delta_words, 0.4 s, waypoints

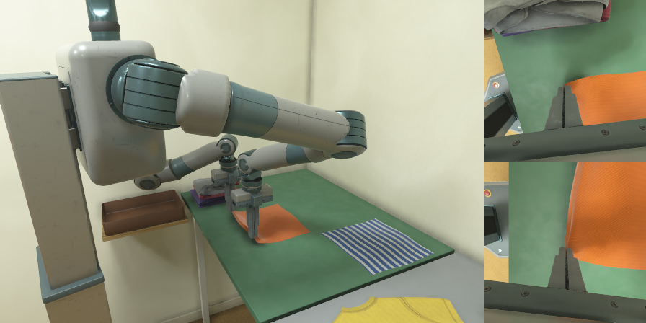R 18 595 963, 0 100 0, 92 0 40, 2. L -65 594 1155, 0 100 1, 92 0 40, 1. Base. Camera 1414, -1 33 94, 100 3 0

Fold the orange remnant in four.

R left 1 up 3 near 1 tipaway 0 close 2 L left 1 up 2 near 1 tipaway 0 close 1 B500500500
